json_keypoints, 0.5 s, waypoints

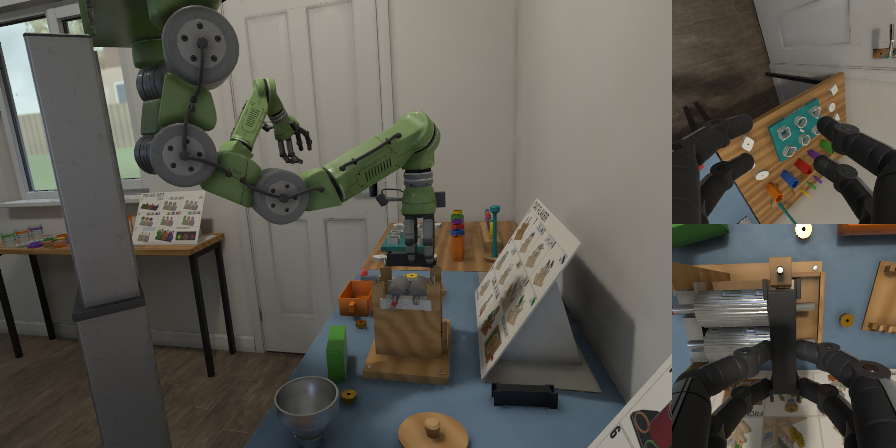R 475 -250 197, 0 0 -100, 70 71 0, 13, tips 18 -14 145, 18 15 145, -18 17 146, -18 -17 146. L 511 429 402, 52 28 -81, 72 37 59, 51, tips 19 34 146, 18 -33 147, -18 -34 146, -18 34 146. Base. Camera -75 -926 466, 45 87 -21, 88 -47 -8
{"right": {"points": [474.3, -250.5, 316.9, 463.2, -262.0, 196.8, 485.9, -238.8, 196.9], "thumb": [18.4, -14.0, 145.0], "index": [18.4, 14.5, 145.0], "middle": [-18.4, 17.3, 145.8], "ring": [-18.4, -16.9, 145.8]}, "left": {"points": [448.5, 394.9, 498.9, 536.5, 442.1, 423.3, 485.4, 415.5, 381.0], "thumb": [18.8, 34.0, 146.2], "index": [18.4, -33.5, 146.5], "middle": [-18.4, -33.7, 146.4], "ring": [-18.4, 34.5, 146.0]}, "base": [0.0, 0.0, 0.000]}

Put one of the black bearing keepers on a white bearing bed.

{"right": {"points": [474.2, -250.4, 306.9, 467.5, -257.6, 186.8, 481.6, -243.2, 186.9], "thumb": [18.4, 8.4, 133.4], "index": [18.4, -16.5, 128.0], "middle": [-18.4, -20.6, 122.8], "ring": [-18.4, 20.4, 123.7]}, "left": {"points": [448.3, 394.5, 499.1, 536.3, 441.7, 423.5, 485.0, 415.0, 381.1], "thumb": [18.8, 34.2, 146.2], "index": [18.4, -33.5, 146.6], "middle": [-18.4, -34.0, 146.4], "ring": [-18.4, 35.5, 146.1]}, "base": [0.1, 0.0, 0.000]}
